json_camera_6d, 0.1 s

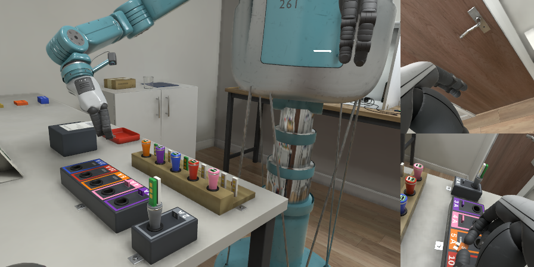R -198 9 660, 21 88 42, 37 32 -87, 3, tips 18 33 106, 18 59 109, 7 43 69. L 207 -112 422, -4 96 28, 39 -24 89, 96, tips 15 12 123, 21 -106 124, 4 -106 125. Base. Camera 313, 4 -96 -28
{"right": {"position": [-0.198, 0.009, 0.660], "rotation": [0.904, -0.341, 0.257, 0.369, 0.322, -0.872], "gripper": 0.003, "thumb": [0.018, 0.033, 0.106], "index": [0.018, 0.059, 0.109], "middle": [0.007, 0.043, 0.069]}, "left": {"position": [0.207, -0.112, 0.422], "rotation": [-0.921, -0.143, 0.361, 0.387, -0.245, 0.889], "gripper": 0.096, "thumb": [0.015, 0.012, 0.123], "index": [0.021, -0.106, 0.124], "middle": [0.004, -0.106, 0.125]}, "base": [0.000, 0.000, 0.000]}

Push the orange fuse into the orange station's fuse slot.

{"right": {"position": [-0.173, 0.009, 0.662], "rotation": [0.900, -0.232, 0.370, 0.431, 0.343, -0.834], "gripper": 0.000, "thumb": [0.018, 0.035, 0.105], "index": [0.018, 0.056, 0.107], "middle": [0.006, 0.043, 0.069]}, "left": {"position": [0.207, -0.112, 0.422], "rotation": [-0.921, -0.143, 0.361, 0.387, -0.244, 0.889], "gripper": 0.096, "thumb": [0.015, 0.012, 0.123], "index": [0.021, -0.106, 0.124], "middle": [0.004, -0.106, 0.125]}, "base": [0.000, 0.000, 0.000]}
